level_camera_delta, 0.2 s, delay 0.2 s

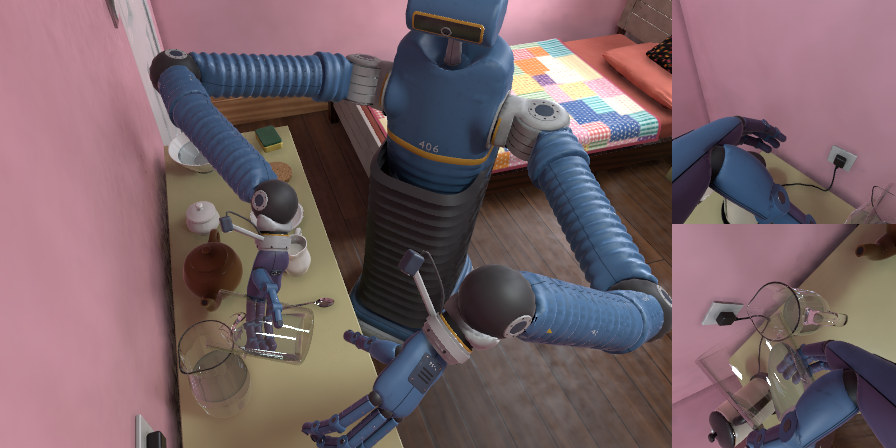R -113 725 409, 24 9 -97, -38 92 -1, 87, tips 16 -5 143, 23 97 142, 6 98 142, -11 101 137. L -2 604 271, -70 67 25, 33 0 94, 116, tips 15 27 139, 23 -111 143, 6 -111 142, -11 -111 138. Camera 987, 0 74 67, 100 0 0

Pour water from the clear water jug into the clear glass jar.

R496493497501497488485t501539498i499472498m500484498r500493500 L500500500t501500500i500500500m500500500r500500500
